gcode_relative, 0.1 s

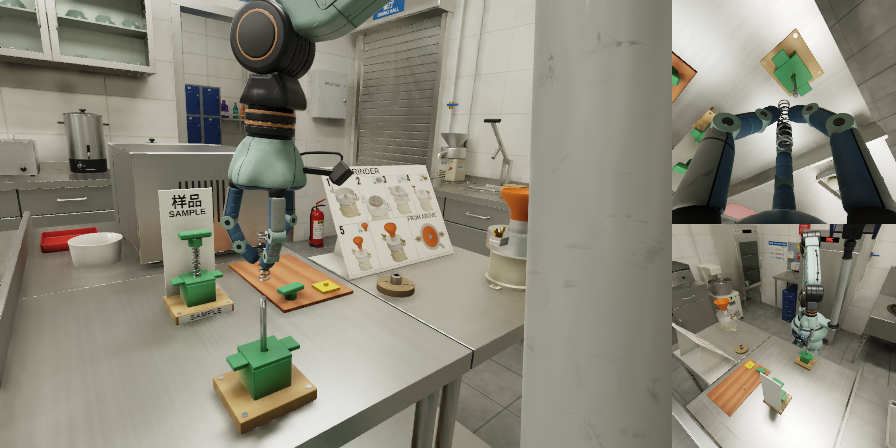R 294 252 198, 4 4 -100, -53 85 1, 10, tips 0 -13 146, 12 7 145, -11 6 145. Base. Camera -150 365 356, 87 -42 -24, -43 -90 4

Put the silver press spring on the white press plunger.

G91 G1 X-2.3 Y0.9 Z-1.2 A0.3 B0.1 C2.1 S0.0
